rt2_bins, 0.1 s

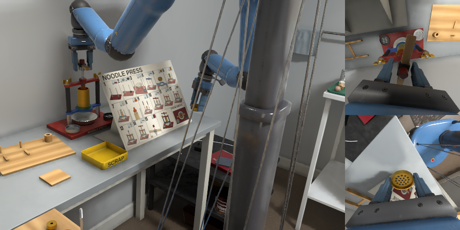R 308 -297 82, 8 20 -98, -89 46 2, 57. L 629 80 257, 0 0 -100, 33 94 0, 48. Base. Camera -467 909 595, 56 -74 -37, -78 -62 6

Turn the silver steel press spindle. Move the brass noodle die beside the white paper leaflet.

0 128 128 128 128 128 128 126 128 128 128 128 128 128 125 128 128 128
